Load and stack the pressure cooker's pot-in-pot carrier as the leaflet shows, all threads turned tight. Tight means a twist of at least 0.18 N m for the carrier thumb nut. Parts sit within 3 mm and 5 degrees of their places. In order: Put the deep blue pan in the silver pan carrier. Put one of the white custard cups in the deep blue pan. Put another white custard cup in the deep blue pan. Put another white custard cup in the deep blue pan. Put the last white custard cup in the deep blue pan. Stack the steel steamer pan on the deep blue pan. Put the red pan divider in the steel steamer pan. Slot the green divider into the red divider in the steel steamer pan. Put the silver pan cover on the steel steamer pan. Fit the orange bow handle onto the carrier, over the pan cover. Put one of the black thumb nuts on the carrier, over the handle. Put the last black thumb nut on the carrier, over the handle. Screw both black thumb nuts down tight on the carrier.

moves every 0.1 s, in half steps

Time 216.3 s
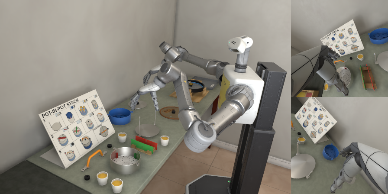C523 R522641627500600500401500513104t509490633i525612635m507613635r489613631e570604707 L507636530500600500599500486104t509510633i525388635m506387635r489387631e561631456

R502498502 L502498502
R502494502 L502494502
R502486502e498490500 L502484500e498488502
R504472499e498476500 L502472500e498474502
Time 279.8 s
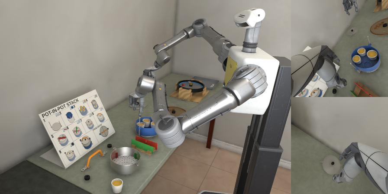C523 R514653674501600500416501554036t513515634i517587636m507547580r489543572e602552686 L496659561500600500549500413043t512490634i516408636m507453580r489456571e533630457

L482532395500472500500
L482530395500474500500
L484530395500474500500
L484530397498472500500
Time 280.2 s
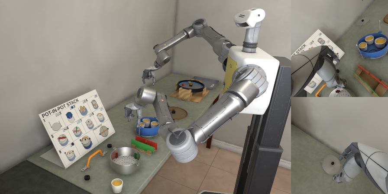C523 R514653674501600500416501554036t513515634i517587636m507547580r489543572e602552686 L491666539500600500566501425043t512490634i516408636m507453580r489456571e543634440

L482532395498472500500
L482530397500474500500
L482530397500474500500
L482530397500472500500
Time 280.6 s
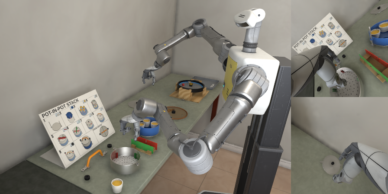C523 R514653674501600500416501554036t513515634i517587636m507547580r489543572e602552686 L487673516500600500580500440043t512490634i516408636m507453580r489456571e554635426

L482532395500472500500e546496451
L482532395498474500500
L484530397498474500500
L484530397500472502500
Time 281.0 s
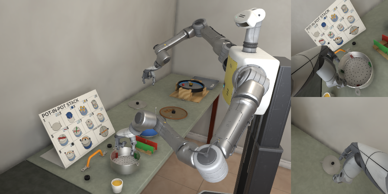C523 R514653674501600500416501554036t513515634i517587636m507547580r489543572e602552686 L483680494500600500590500457043t512490634i516408636m507453580r489456571e564634416

L482530397500472502500
L482530397500472500500
L482530397500472500500
L486528407498476500500
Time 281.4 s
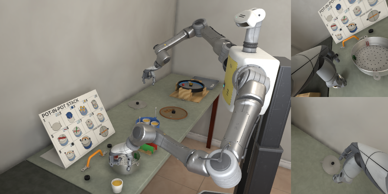C523 R514653674501600500416501554036t513515634i517587636m507547580r489543572e602552686 L478686472500600501597500477043t512490634i516408636m507453580r489456571e573634410

L488522423498480500500
L494512454498488502500
L500504484
hold
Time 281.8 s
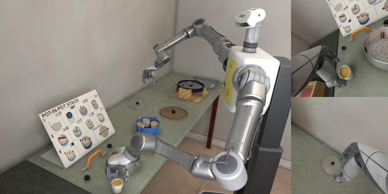C523 R514653674501600500416501554036t513515634i517587636m507547580r489543572e602552686 L477690461500600500599500486043t512490634i516408636m507453580r489456571e576635409

L502498502500500500500
L502498502
hold
L502500500
L500510500
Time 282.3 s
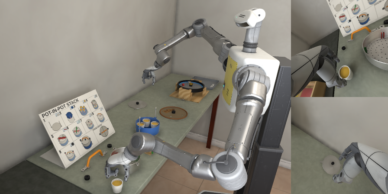C523 R514653674501600500416501554036t513515634i517587636m507547580r489543572e602552686 L476690461500600500599500486043t512490634i516408636m507453580r489456571e576635409

L500520500
L500528500
L500530500
L502524502e495508509
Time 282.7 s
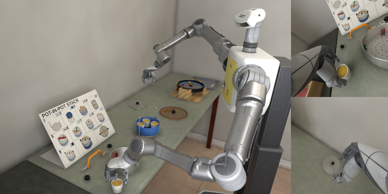C523 R514653674501600500416501554036t513515634i517587636m507547580r489543572e602552686 L476695461500600500599500486043t512490634i516408636m507453580r489456571e577638411

L502516500
L502508500
hold
hold
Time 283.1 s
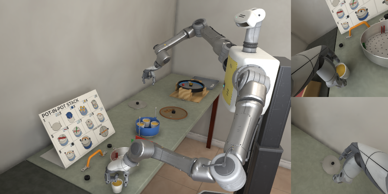C523 R514653674501600500416501554036t513515634i517587636m507547580r489543572e602552686 L476698462500600500599500486043t512490634i516408636m507453580r489456571e577638411

Lt500499500i500501500
L502498498t501496500i500505500
Lt501493500i500508500
Lt502491500i500510500
L502498500t501491500i500511500
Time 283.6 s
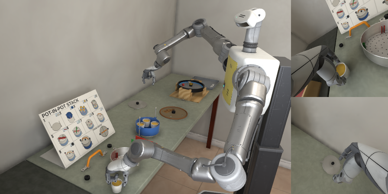C523 R514653674501600500416501554036t513515634i517587636m507547580r489543572e602552686 L476698461500600500599500486031t513483634i516418636m507453580r489456571e577638411

Lt499505500i500505500
Lt499502499
Lt500495499i501507499m500500498r500500498
Lt501486498i501514497m500500496r500500497
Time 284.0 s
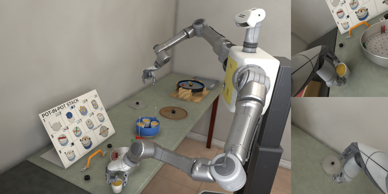C523 R514653674501600500416501554036t513515634i517587636m507547580r489543572e602552686 L476698462500600500599500486031t513484634i517421636m507453579r489456570e577638411

Lt501485498i502515497r500500497
Lt501485498i501516497m500500497r500500497
Lt501485498m500500497r500500497
Lt501485498i501515497m500500497r500500497
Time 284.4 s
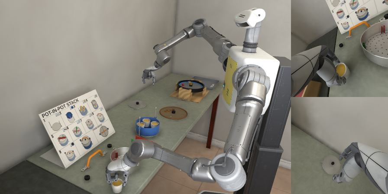C523 R514653674501600500416501554036t513515634i517587636m507547580r489543572e602552686 L476698462500600500599500486030t513483634i516422636m507453575r489456566e577638411

Lt501484498m500500497r500499497
Lt501484498m500500497r500499497
L502496500t501484498m500500497r500499497
L502482500t501485498m500500497r500499497
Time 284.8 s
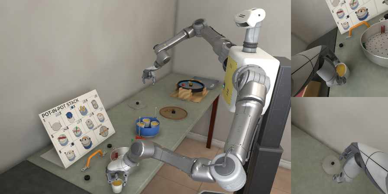C523 R514653674501600500416501554036t513515634i517587636m507547580r489543572e602552686 L476698462500600500599500486030t513483634i516422636m507453571r489455562e577638411

L502462500t501485498m500500497
L503434504500498500500t501484498m500499498r500499498
L506414511t501484498m500499498r500499499
L510404529500498498500t500484498
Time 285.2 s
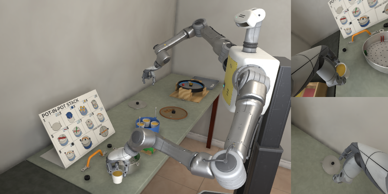C523 R514653674501600500416501554036t513515634i517587636m507547580r489543572e602552686 L476686463499600500599501487030t513483634i516422636m507452568r489454560e575633408

L517406548500496498500t500485498
L523422568500494500500t500485498
L527440583500492500500t500485498
L529458593500492498500t500484498
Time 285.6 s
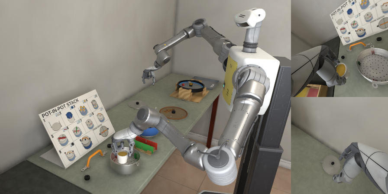C523 R514653674501600500416501554036t513515634i517587636m507547580r489543572e602552686 L481668479499600500600501492030t513483634i516422636m507452567r489454560e569632411

L531472599500492498500t500484498e449524555
L534482602500492500500t500485498
L534488602500492500500t500485498
L534492602500492498500t500485498
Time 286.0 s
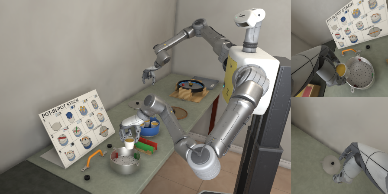C523 R514653674501600500416501554036t513515634i517587636m507547580r489543572e602552686 L488665501500600500600500499030t513483634i516422635m507452567r489454560e559638424

L534492602500490498500t500484498
L534492600500490500500t500484498
L534490600500492500500t500485498e458522594
L534490600500492500500t500485498e461516598
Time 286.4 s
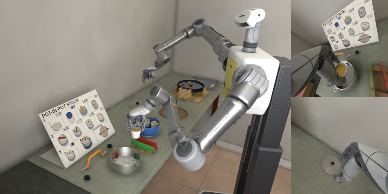C523 R514653674501600500416501554036t513515634i517587636m507547580r489543572e602552686 L495663523500600500600500506030t513483634i516422636m507452567r489454560e550645444

L532492601500492500500t500485498e465514603
L534492600500492500500t500485498e472514607
L534492600500492498500t500484498e476506606
L534490602502492498500t499484498e449462584
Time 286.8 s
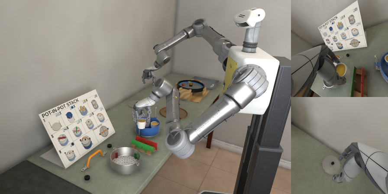C523 R514653674501600500416501554036t513515634i517587636m507547580r489543572e602552686 L502662546501600500599499512030t513483634i516422636m507452567r489454560e544648466

L534490602502492500500t499485498e418412563
L533496596500490500500t499485498e420400567
L531502595500490500500t499484498e447422584
L531516595502492500500t499484498e476454592
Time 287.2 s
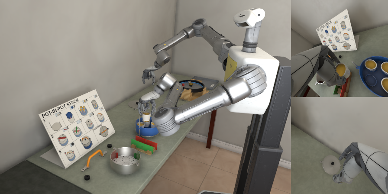C523 R513653674501600500416501554036t513515634i517587636m507547580r489543572e602552686 L508662565500600499598501519030t513483634i516422636m507452567r489454560e530631483

L532532591502492498500t499484498e488466588
L526552571502494498500t499485498e487462568
L516564546502496500500t499485498e486460548
L509560521t499484498e489468526
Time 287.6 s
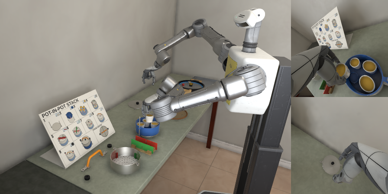C523 R514653674501600500416501554036t513515634i517587636m507547580r489543572e602552686 L514675581500600499597500524030t513483634i516422635m507452567r489454560e527623499

L503544504t499484498e491476511
L501522496t499484498e494486503
Lt499485498
Lt499485498
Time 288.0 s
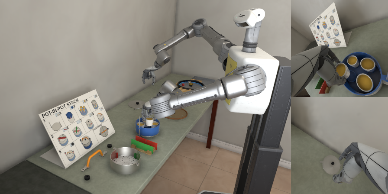C523 R514653674501600500416501554036t513515634i517587636m507547580r489543572e602552686 L514679581500600500597500524030t513483634i516422636m507452567r489454560e526620500

Lt499484498
L502500498t499484498
L500510498502500500500t499484498
L500524498t498484497i502515497
L502538498502500500500t498485497
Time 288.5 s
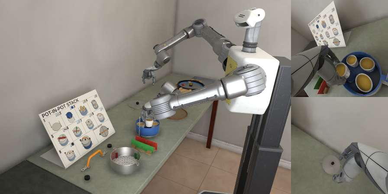C523 R514653674501600500416501554036t513515634i517587636m507547580r489543572e602552686 L514682582501600500597499523030t513483634i516422636m507452567r489454560e527621500

L501546496t498485497
L502544498t498485498e509516505
L502536498t499485498
L502524498t498485498
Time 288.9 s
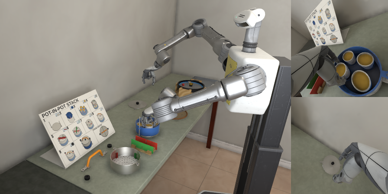C523 R514653674501600500416501554036t513515634i517587636m507547580r489543572e602552686 L514692582501600501597499524030t513484634i516423636m507452567r489454560e529625500

L502514498t499484498
L502510498t499484498
L502508498t498484498
Lt498484498
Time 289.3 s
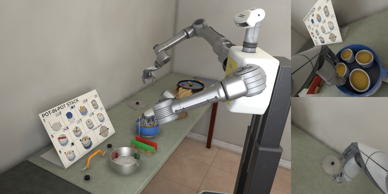C523 R514653674501600500416501554036t513515634i517587636m507547580r489543572e602552686 L514695582501600501597499524030t513483634i516422636m507452567r489454560e530627500

Lt498484498
Lt498484498
Lt498484498
Lt499488498i502511498
Lt499496500i500504500
Lt500501500i499500500
